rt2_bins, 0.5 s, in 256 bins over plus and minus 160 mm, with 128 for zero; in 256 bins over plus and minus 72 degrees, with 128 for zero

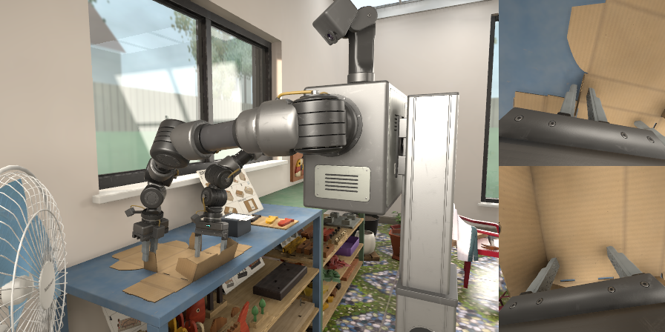R 566 -33 16, -2 20 -98, 99 13 0, 90. L 681 139 51, 16 0 -99, -1 -100 0, 20. Base. Camera -152 871 447, 52 -85 -10, -86 -52 -1

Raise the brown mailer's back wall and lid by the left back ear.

0 128 128 128 128 128 128 45 128 128 128 128 128 128 238 128 128 128
